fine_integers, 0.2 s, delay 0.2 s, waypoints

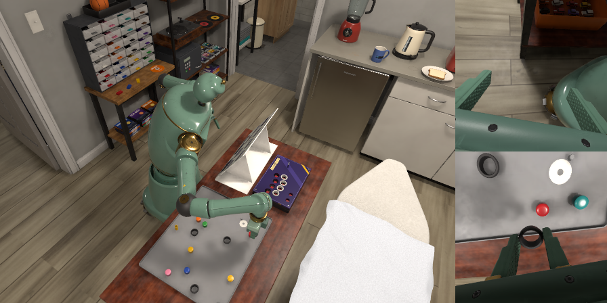R 500 -563 810, 0 -2 -100, 33 94 -2, 33. L 209 352 558, 49 -42 -77, -65 -76 0, 110. Base. Camera 403 -1207 1930, -4 71 -71, 100 8 3
49972,-56319,80957,5314,30959,-249,3342,20931,35227,55813,25807,-9589,9354,11000,0,0,0

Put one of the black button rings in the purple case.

51489,-52118,81834,4980,31004,-183,2306,20846,35262,55822,25980,-9480,9289,11000,0,1,11
